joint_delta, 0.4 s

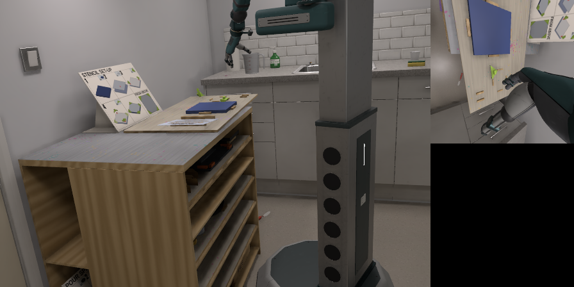R joints 29 54 88 9 -90, 601 -340 1084, 4 -71 -70, 63 56 -53, 96, tips 15 -11 123, 20 105 125, 4 99 126. Torso joints 906. Base. Camera -603 1275 1227, 64 -72 -28, -76 -64 -9

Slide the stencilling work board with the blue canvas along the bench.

R492501496510537494t500509501i501489500m500494499 B500500500
